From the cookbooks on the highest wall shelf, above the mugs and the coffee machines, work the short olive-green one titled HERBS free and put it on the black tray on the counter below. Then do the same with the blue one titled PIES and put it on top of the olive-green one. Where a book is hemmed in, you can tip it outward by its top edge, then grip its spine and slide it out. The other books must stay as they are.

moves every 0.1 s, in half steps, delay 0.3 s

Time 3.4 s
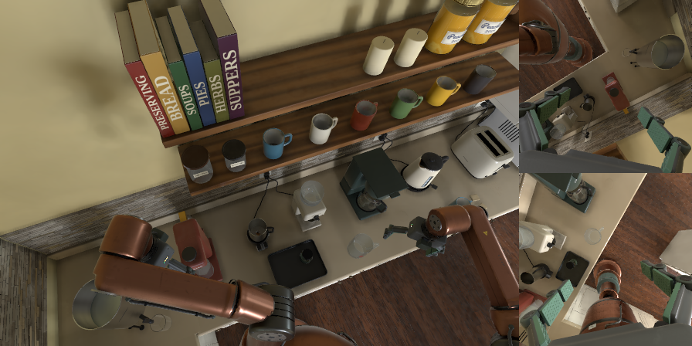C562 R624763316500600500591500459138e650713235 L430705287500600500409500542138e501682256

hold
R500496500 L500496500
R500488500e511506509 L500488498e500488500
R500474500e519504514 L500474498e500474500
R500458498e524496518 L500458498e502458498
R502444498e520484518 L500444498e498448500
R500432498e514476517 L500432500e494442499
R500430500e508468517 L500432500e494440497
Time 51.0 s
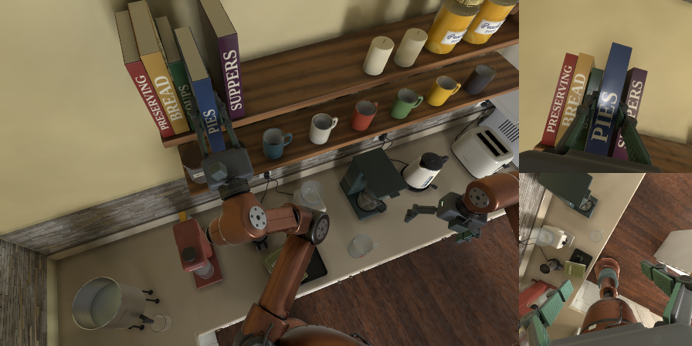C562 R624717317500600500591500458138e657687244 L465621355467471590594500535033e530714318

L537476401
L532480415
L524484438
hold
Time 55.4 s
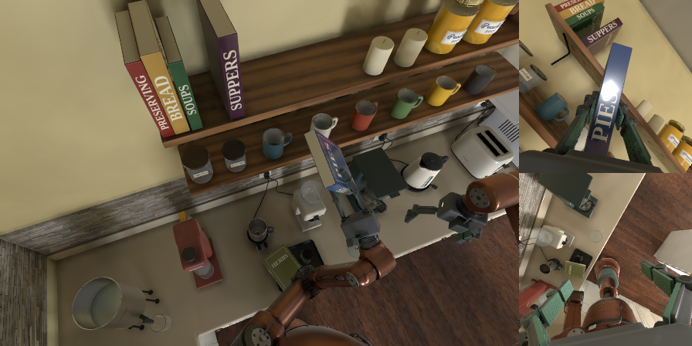C562 R624717316500600500591500458138e657687244 L550691345458457580581443512033e536798287

L548632500510536503500e396566456
L544630498506536503500e397556458
L539628496502536502500e399548461
L533630493498536500500e401540459
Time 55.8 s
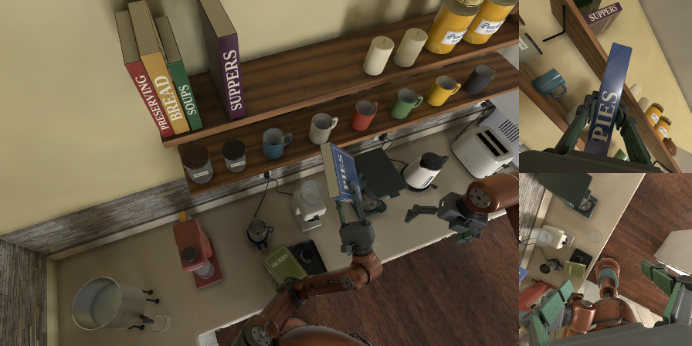C562 R624717316500600500591500458138e657687244 L560711347473450582583444493033e521812278

L527632488496534500500e401536459
L523636486494536497500e400530457
L518638484492536497500e400526455
L512638479488536497500e400520453
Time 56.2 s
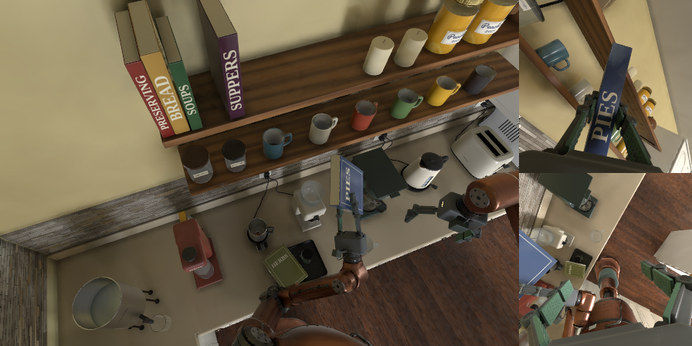C562 R624717317500600500591500459138e657687244 L566730346489449585581445478033e505821271

L506638476484534497500e402516451
L501638470482534494500e402510451
L493640467480532494500e404506451
L487640463479532492500e402500449
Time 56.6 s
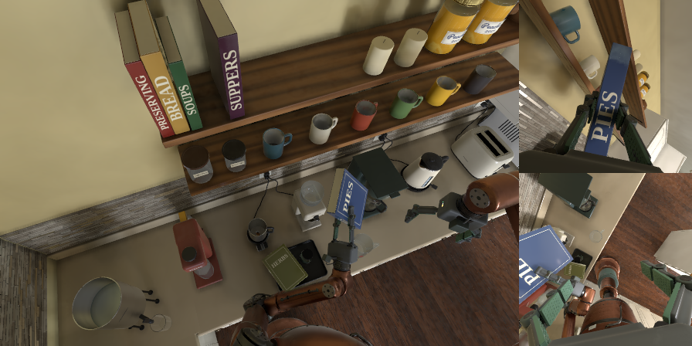C562 R624717316500600500591500458138e657687244 L571755344508454588574443463033e488826263

L479638462475530492500e402496447
L472636459473528489500e404490447
L466634455471526489500e404484447
L458630452471524489500e404480447
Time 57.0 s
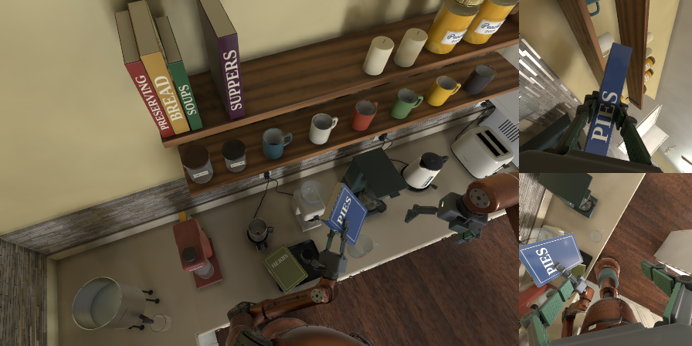C562 R624717316500600500591500458138e657687244 L571775340522462590566438458033e472827255

L452626451469522487500e404474449
L444622451467520487500
L436618450465518487500
L426612449463516487500
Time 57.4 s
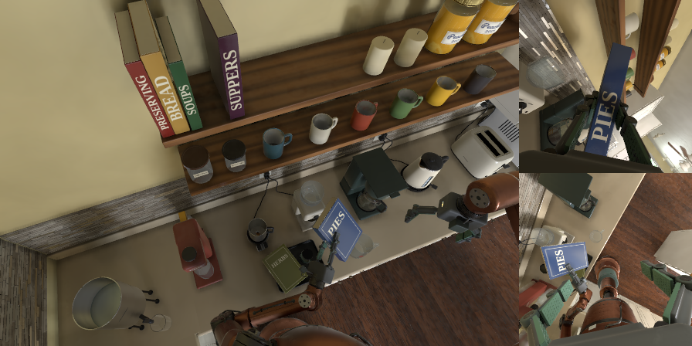C562 R624717316500600500591500459138e657687244 L566800333537478590555427459033e456825247

L420604448463516485500
L412594452463512485500
L408586455463510485500
L397578460461506484500
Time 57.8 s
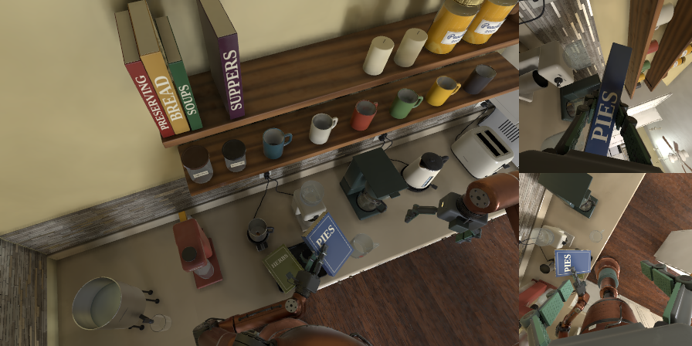C562 R624717316500600500591500458138e657687244 L556820325546493588546417469033e440819240

L387570465461504484500
L378558473459500484500e412416448
L373546480461498484500e426418429
L383530487465496485500e443428418
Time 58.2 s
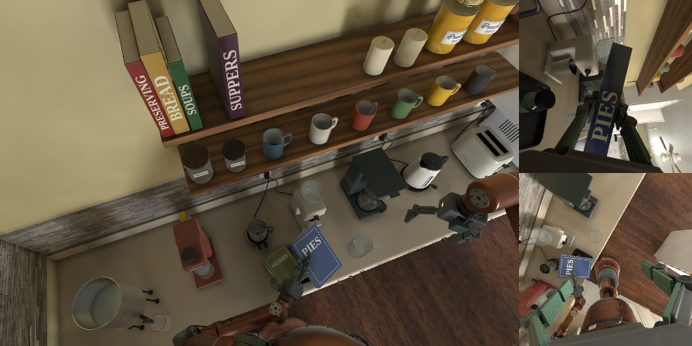C562 R624717316500600500591500458138e657687244 L544833318552507585539410483033e425809233

L396518492473496485500e459440422
L422506497481494488500e473458439
L446500499487496491500e486472457
L470496501e495486471
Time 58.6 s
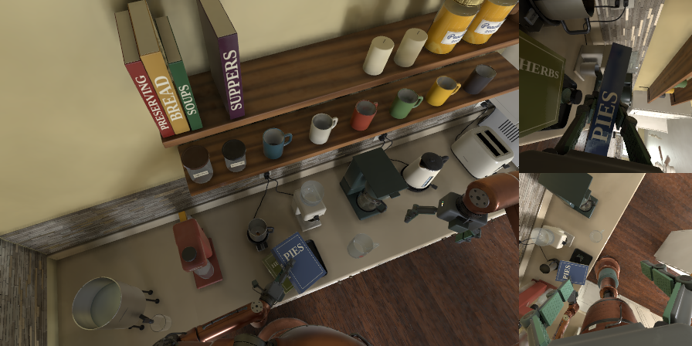C562 R624717316500600500591500458138e657687244 L523844314554524581532405507033e411796226

L488496501e500496480
Le505504484
L500496498500498496500e505506486
Le505506488
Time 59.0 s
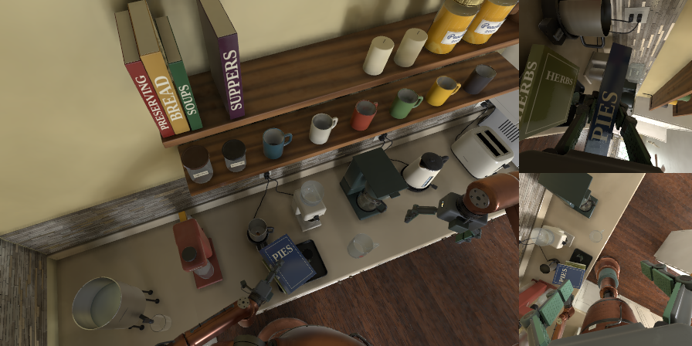C562 R624717316500600500591500458138e657687244 L513845313553529579527405516033e407789220

L500494498501500494500e505504488
Le505504488
Le505502488
L500496498500500496500e505504490
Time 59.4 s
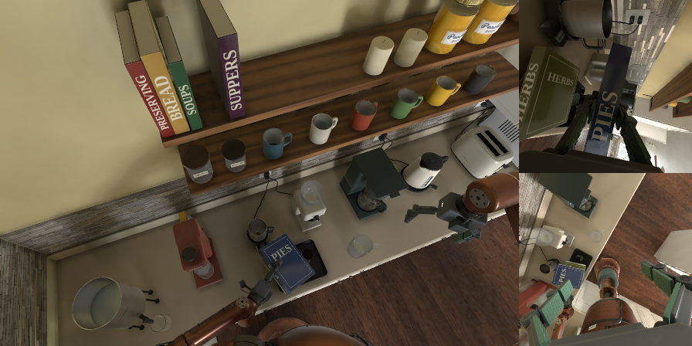C562 R624717316500600500591500458138e657687244 L512846314553530579527405518033e407789219

Le505504490
Le505504488
Le505504486
Le507504489
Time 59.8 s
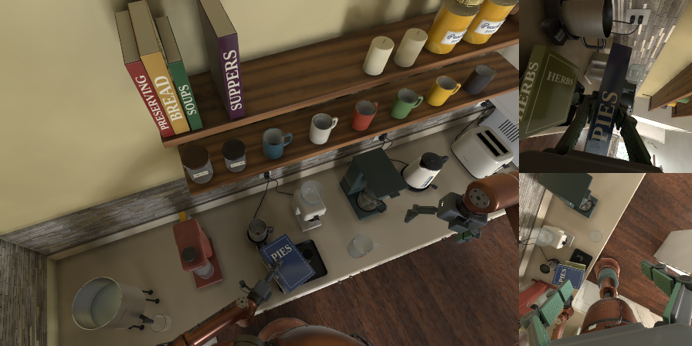C562 R624717316500600500591500459138e657687244 L511845314554529579526405518033e407789219

Le505504488
Le505504490
L502500500e509510485
L502510498e514516481
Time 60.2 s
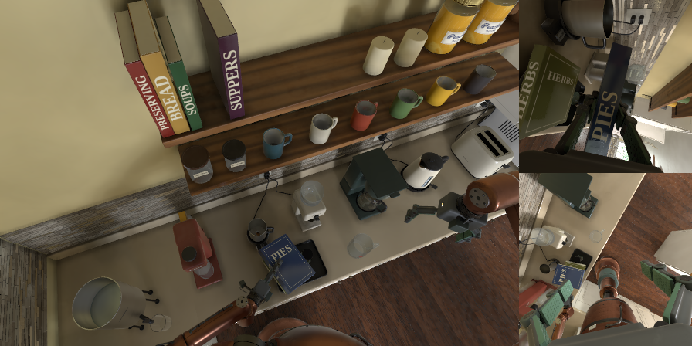C562 R624717316500600500591500458138e657687244 L512846314554530579526405518033e407789219

L500526498e523524472
L498544498502498496500e534536457
L498558498e549548442
L498568498e560556433
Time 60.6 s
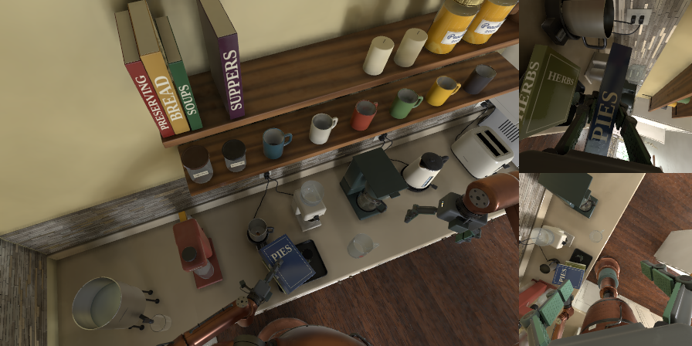C562 R624717316500600500591500458138e657687244 L512846314554530579526405518033e407789219

L500568496500498498500e564556436
L500566496e563550444
L500556498e557542453
L500546498e550534460
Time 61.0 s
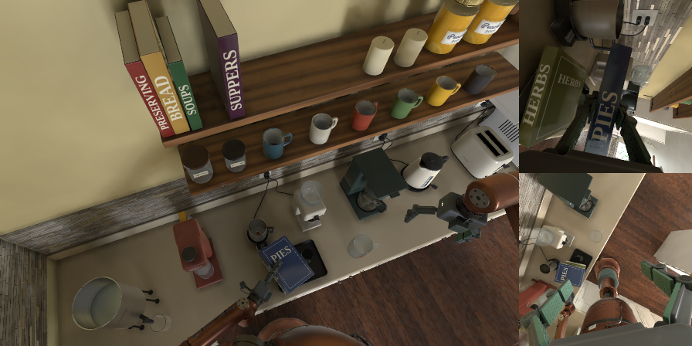C562 R624717316500600500591500458138e657687244 L511855314554529579525405518033e413795212

L500532498e539526469
L500518498e528518476
L500508498502498496500e522512482
Le515508485
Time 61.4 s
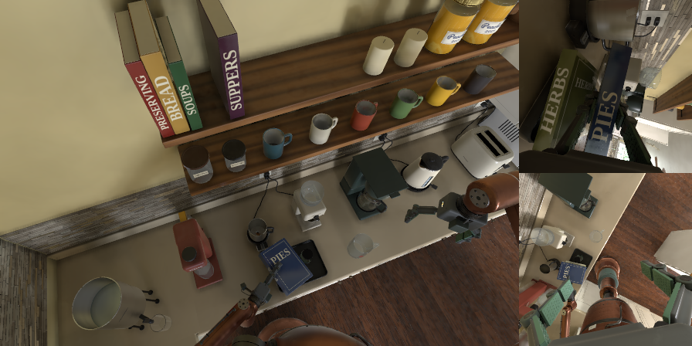C562 R624717316500600500591500458138e657687244 L511865314553529580525405518033e421802206

Le511506489
Le507502491
Le505502494
L500496500500500500500e504500496
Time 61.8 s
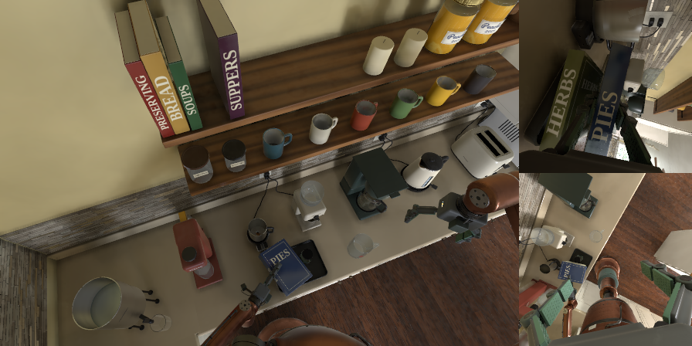C562 R624717316500600500591500458138e657687244 L511868314553529580524405518033e424804204

Le505502494
Le505502494
L500496498e507502493
Le505502494
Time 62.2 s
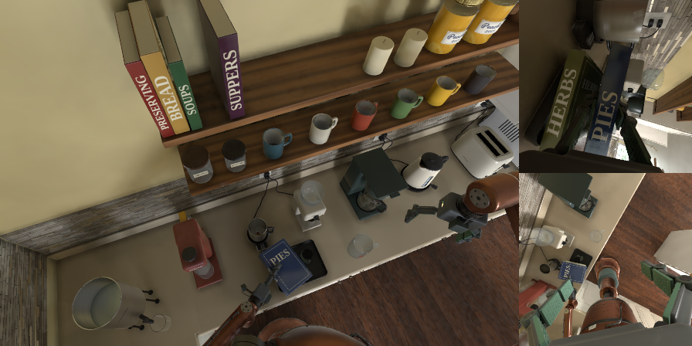C562 R624717316500600500591500458138e657687244 L511868314552528580524405518033e424804203

Le505500494
hold
hold
L498500498500500500500
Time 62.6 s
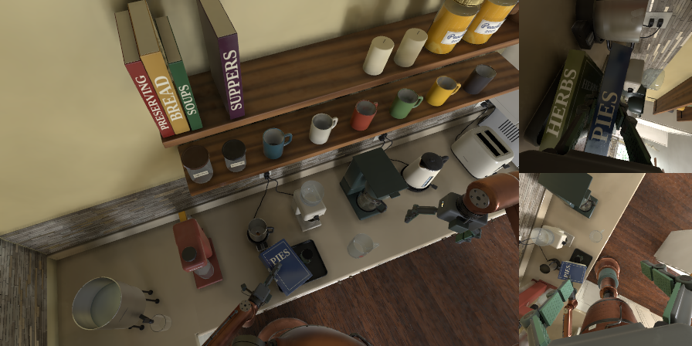C562 R624717316500600500591500458138e657687244 L511868314553529580524405518033e424804203

L498506498500500502500
L498512498497500506500e479492530
L498520498493500511512e465486553
L498516498488500517500e437468595
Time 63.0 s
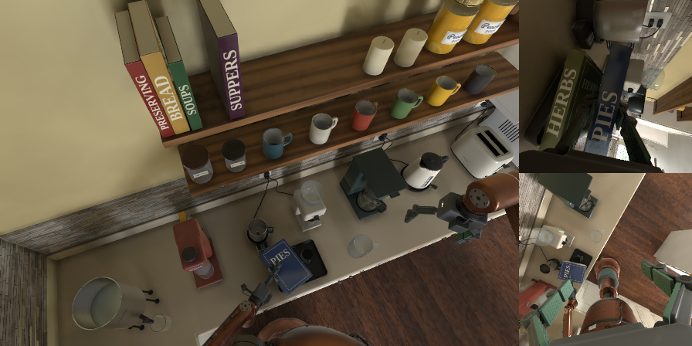C562 R624717316500600500591500458138e657687244 L511868314552529580524405518033e425804203

L500506500484500521519e425456622
L500494502482500524500
L498490500479500528510
L493490493479502528500
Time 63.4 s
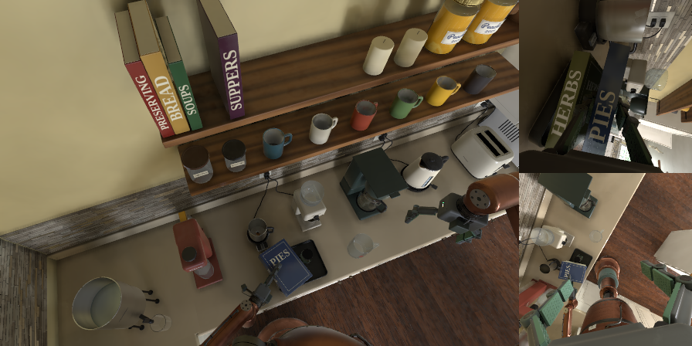C562 R624717316500600500591500458138e658687244 L511871313551532580528406520042e422803207

L487492489482502524504
L478498482486502519500
L472502477
L468508475
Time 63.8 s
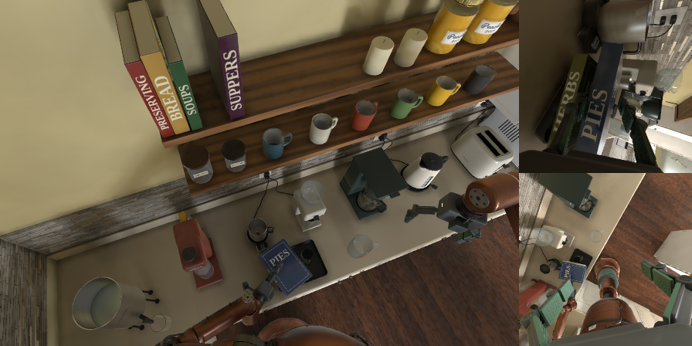C562 R624717316500600500591500458138e658687244 L511870314547544577538412528061e412796228

L468512475
L470514477
L470514477
L472502479
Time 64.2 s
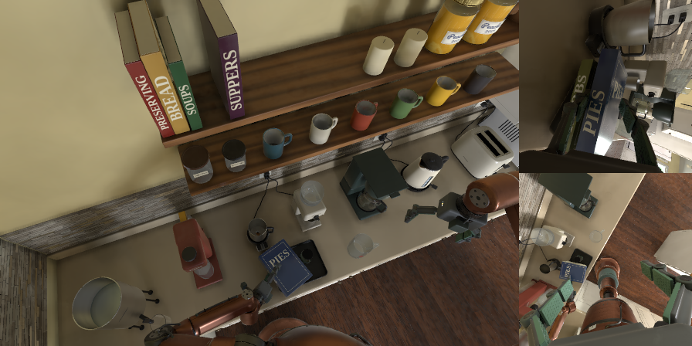C562 R624717316500600500591500458138e658687244 L508870312543554573546418534065e408790234

L472490477
L474466474
L477446466
L481424462500500498500
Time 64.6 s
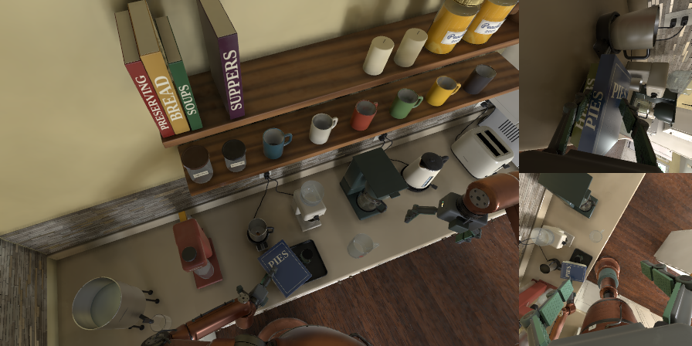C562 R624717316500600500591500458138e658687244 L504872308543554573546418534065e406788229

L486408459
L488398455502500496500
L490394453
L494408457e491452403
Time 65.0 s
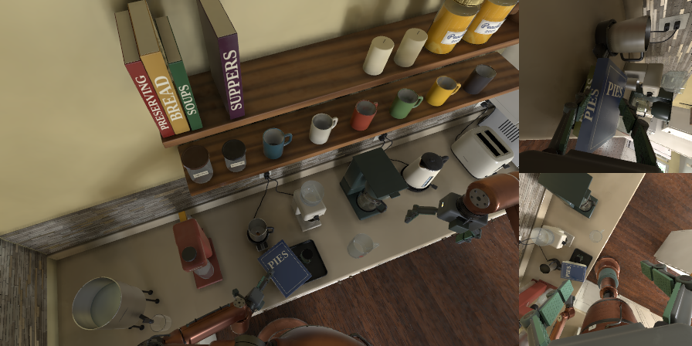C562 R624717316500600500591500458138e658687244 L499867304543554573546418534064e402781225

L495426467504498496500e515482361
L496454482e524504366
L495474491e520506413
Le512504461
